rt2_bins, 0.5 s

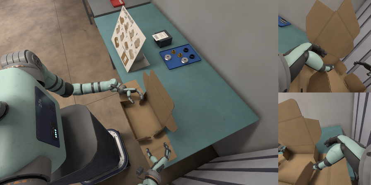R 416 -209 905, 14 84 -52, 99 -16 1, 74, tips 12 -4 104, 18 83 105, 3 83 105. L 435 81 863, 1 -100 -3, -100 -1 -9, 39, tips 16 -15 104, 18 -67 105, 5 -67 105. Base. Camera 323 -265 1589, 17 47 -87, 92 -39 -3

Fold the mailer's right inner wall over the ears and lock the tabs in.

0 92 107 100 182 119 101 22 128 128 128 128 128 128 128 128 128 128 128 128 128 128 128 122 128 128 128 128 128 128 128 128 128 128 128 128
